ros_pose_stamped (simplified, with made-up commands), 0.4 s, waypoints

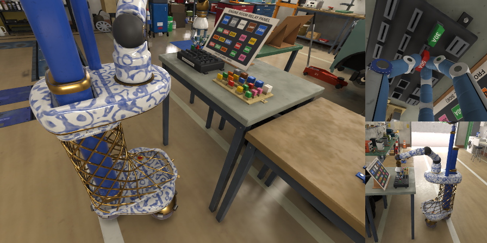R 547 235 942, -1 0 -100, 100 -1 -1, 2, tips 0 -16 145, 5 3 145, -5 3 145. Base. Camera -145 -663 1254, 44 63 -63, 85 -53 7
pose: {position: {x: 0.5471, y: 0.2354, z: 0.9419}, orientation: {x: -0.709, y: -0.705, z: 0.002, w: 0.002}}
gripper: {position: 0.0025}
thumb: {thumb_x: 0.0000, thumb_y: -0.0160, thumb_z: 0.1455}
index: {index_x: 0.0048, index_y: 0.0032, index_z: 0.1455}
middle: {middle_x: -0.0050, middle_y: 0.0032, middle_z: 0.1455}
base: {forward: 0.0000, left: 0.0000, turn_left: 0.000}

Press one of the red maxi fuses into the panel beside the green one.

pose: {position: {x: 0.5481, y: 0.2356, z: 0.9257}, orientation: {x: -0.709, y: -0.705, z: 0.002, w: 0.002}}
gripper: {position: 0.0299}
thumb: {thumb_x: 0.0000, thumb_y: 0.0098, thumb_z: 0.1294}
index: {index_x: -0.0253, index_y: -0.0144, index_z: 0.1164}
middle: {middle_x: 0.0252, middle_y: -0.0144, middle_z: 0.1164}
base: {forward: 0.0000, left: 0.0001, turn_left: 0.000}
